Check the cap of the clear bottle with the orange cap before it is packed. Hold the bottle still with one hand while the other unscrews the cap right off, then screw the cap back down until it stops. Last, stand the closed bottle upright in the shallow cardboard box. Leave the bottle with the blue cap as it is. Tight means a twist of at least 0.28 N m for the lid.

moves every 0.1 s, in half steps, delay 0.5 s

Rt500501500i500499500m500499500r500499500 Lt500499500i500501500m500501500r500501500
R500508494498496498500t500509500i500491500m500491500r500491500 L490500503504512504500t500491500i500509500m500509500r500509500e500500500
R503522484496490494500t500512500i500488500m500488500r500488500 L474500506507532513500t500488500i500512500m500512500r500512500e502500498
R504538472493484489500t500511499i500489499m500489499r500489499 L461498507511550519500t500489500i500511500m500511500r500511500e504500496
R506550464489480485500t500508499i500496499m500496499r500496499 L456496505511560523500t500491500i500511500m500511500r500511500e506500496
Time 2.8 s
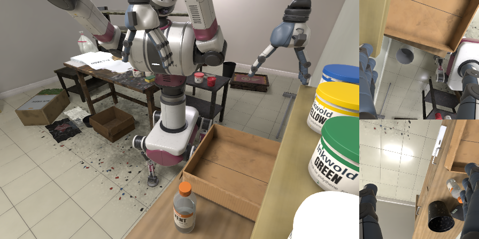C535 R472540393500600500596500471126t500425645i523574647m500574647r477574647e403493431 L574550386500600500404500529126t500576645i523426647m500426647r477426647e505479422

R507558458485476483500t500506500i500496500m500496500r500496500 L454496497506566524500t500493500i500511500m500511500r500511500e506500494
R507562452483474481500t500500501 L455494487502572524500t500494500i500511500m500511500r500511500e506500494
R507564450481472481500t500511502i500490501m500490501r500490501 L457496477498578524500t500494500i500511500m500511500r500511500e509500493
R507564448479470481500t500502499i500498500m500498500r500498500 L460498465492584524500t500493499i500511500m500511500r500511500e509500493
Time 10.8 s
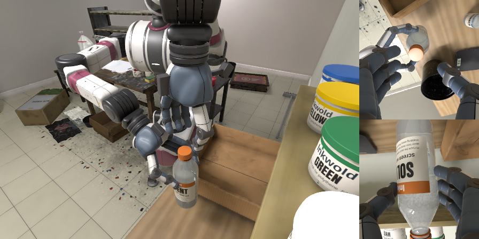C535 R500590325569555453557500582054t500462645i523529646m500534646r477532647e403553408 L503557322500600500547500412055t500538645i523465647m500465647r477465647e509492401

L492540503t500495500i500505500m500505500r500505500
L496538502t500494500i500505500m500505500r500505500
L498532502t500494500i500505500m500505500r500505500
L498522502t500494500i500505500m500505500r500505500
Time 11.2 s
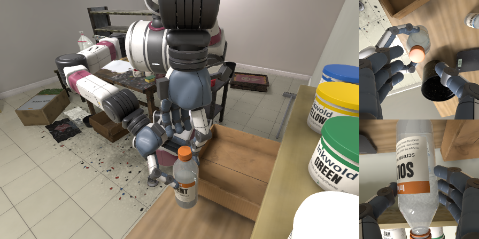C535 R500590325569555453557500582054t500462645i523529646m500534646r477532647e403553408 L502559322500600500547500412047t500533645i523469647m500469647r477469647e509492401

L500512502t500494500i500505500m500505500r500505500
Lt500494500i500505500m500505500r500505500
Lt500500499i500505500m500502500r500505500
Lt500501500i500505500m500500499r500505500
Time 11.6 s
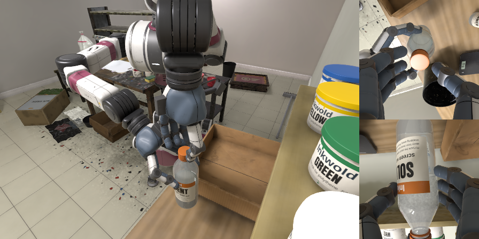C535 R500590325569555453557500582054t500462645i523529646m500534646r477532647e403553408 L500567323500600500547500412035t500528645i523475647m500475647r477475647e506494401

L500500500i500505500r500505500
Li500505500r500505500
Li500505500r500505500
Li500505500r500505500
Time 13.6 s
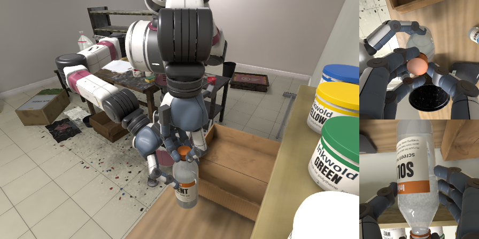C535 R500590325569555453557500582054t500462645i523529646m500534647r477532647e403553408 L501570322500600501572500430023t500519644i523491647m500477647r477505641e505496400

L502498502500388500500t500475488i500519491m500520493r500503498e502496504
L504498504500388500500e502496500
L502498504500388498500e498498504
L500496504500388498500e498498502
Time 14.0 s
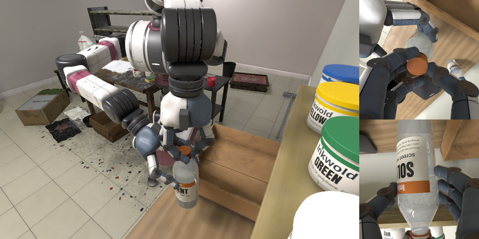C535 R500590325569555453557500582054t500462645i523529646m500534647r477532647e403553408 L502569322500600500600500499024t500519644i523491647m500477647r477504642e499498401

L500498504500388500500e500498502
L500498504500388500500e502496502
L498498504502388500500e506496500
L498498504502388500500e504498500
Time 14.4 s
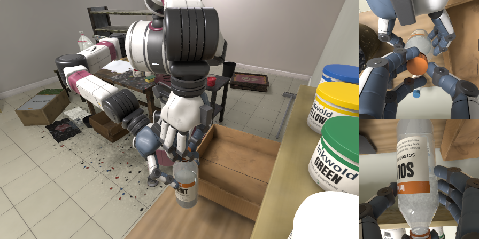C535 R500590325569555453557499582054t500462645i523529646m500534647r477532647e403553408 L502569323500600500568500573023t500518644i523491647m500477647r477506640e498498401

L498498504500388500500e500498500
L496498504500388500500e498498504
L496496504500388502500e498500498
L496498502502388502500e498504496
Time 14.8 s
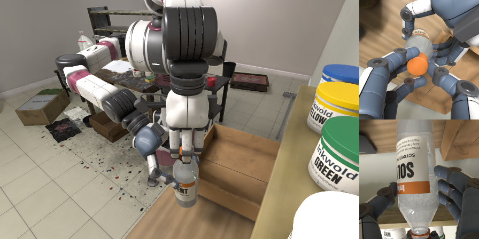C535 R500590325569555453557499582054t500462645i523529646m500534647r477532647e403553408 L502569323500600500493501600023t500518644i523491647m500477646r477507640e498497402

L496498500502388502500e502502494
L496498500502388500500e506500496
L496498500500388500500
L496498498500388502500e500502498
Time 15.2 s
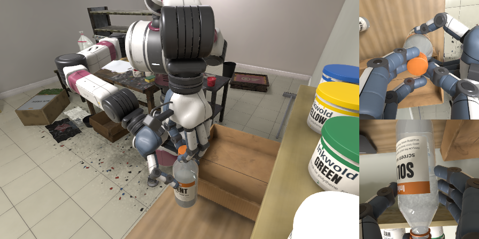C535 R500590325569555453557500582054t500462645i523529646m500534647r477532647e403553408 L502569324500600499422501562023t500518644i523491647m500477646r477507640e498497403

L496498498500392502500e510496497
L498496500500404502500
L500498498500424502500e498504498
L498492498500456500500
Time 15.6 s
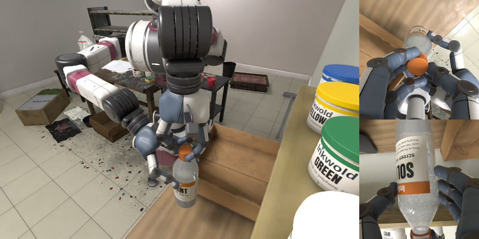C535 R500590325569555453557500582054t500462645i523529646m500534647r477532647e403553408 L501569324501600500401501485023t500519644i523491647m500477646r477507640e498497402

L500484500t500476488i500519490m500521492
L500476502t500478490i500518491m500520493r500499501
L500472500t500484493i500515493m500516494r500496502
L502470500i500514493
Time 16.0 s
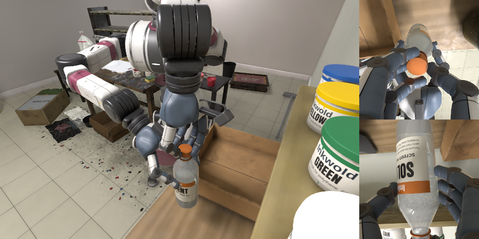C535 R500590325569555453557500582054t500462645i523529646m500534647r477532647e403553408 L500568323500600500437500422023t500518644i523491647m500477647r477507640e498498402

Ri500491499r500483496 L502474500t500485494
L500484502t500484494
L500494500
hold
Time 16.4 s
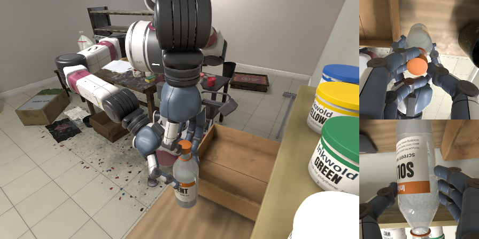C535 R500590325569555453557500582054t500462645i523529646m500534647r477532647e403553408 L500565323500600500448500415023t500518644i523491647m500477647r477506640e498497402

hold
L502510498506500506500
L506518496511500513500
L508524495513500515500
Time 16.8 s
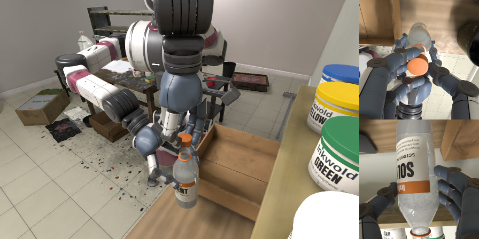C535 R500590325569555453557500582054t500462645i523529647m500534647r477532647e403553408 L500560323500600500448500415024t500520644i523492646m500478646r477503641e499496403

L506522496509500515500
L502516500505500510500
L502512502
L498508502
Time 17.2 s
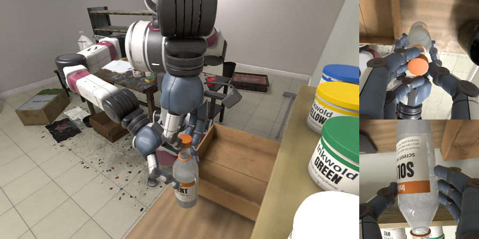C535 R500590325569555453557500582054t500462645i523529647m500534647r477532647e403553408 L501562323497600503447501415024t500520644i523492646m500478646r477503641e500497402

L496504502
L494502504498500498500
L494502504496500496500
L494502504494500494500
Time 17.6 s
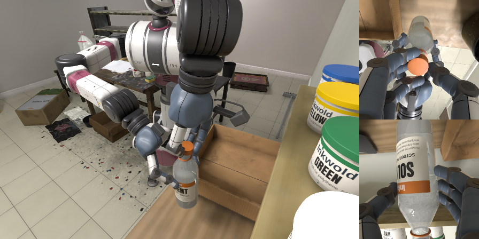C535 R500590325569555453557500582054t500462645i523529647m500534647r477532647e403553408 L502566323489599509447502415024t500520644i523492646m500478646r477503641e505499397

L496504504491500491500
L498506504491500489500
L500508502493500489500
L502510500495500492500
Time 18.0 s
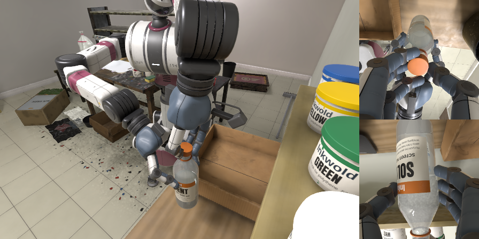C535 R500590325569555453557500582054t500462645i523529647m500534647r477532647e403553408 L501567323490599508447501415024t500520644i523492646m500478646r477503641e505499397

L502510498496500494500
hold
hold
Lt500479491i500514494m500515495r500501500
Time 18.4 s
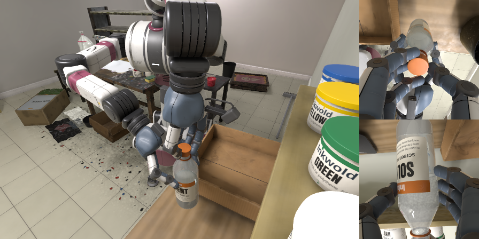C535 R500590325569555453557500582054t500462645i523529647m500534647r477532647e403553408 L500568323496600502447500415024t500520644i523492646m500478646r477503641e500498401

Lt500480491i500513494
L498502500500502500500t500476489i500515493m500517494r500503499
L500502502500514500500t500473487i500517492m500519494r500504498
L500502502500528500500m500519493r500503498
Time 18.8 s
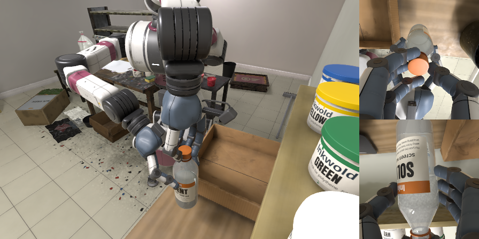C535 R500590325569555453557500582054t500462645i523529647m500534647r477532647e403553408 L500569323500600500447500415024t500520644i523492646m500478646r477503641e498498402

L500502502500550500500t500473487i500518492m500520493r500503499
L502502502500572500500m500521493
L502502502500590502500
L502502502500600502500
